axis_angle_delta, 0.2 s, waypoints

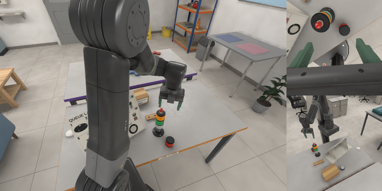R 234 -410 313, 5 -5 -100, -71 -71 0, 86. Base. Head -31 43. Camera -99 -45 834, 62 -38 -68, -52 -85 0

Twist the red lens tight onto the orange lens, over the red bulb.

position: -4.0 -0.3 -2.2; rotation: -0.08 -0.06 0.99 9.2
base: 0.0 0.0 0.0
